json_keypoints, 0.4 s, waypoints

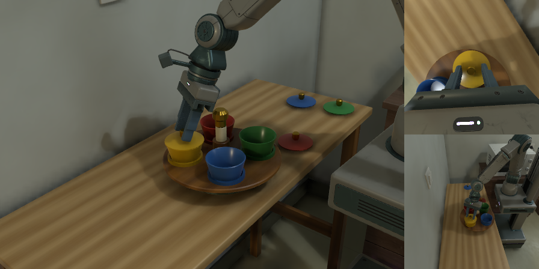R 446 373 119, 17 34 -93, 90 -44 0, 40. Camera -190 932 574, 63 -61 -48, -71 -70 -5
{"arm": {"points": [426.0, 332.6, 230.3, 419.0, 386.2, 119.0, 473.4, 359.7, 119.3]}}

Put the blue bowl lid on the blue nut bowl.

{"arm": {"points": [425.3, 330.3, 241.4, 418.2, 383.9, 130.0, 472.7, 357.5, 130.3]}}
